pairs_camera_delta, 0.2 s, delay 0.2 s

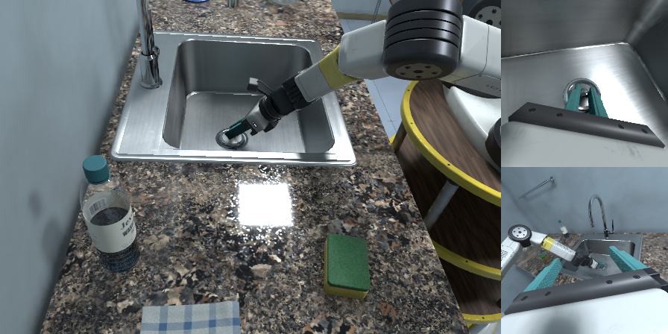R 308 -523 933, -76 61 -22, -60 -54 59, 110. L -48 -98 1105, -64 30 71, 43 -62 66, 19. Camera 1486, 8 -70 -71

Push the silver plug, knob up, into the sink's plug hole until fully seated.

R: position x=+0 y=+0 z=+0 rotation rx=+0.0 ry=-0.1 rz=+0.0 | L: position x=+0 y=+1 z=+1 rotation rx=-0.1 ry=+0.3 rz=-0.3 grip=+22
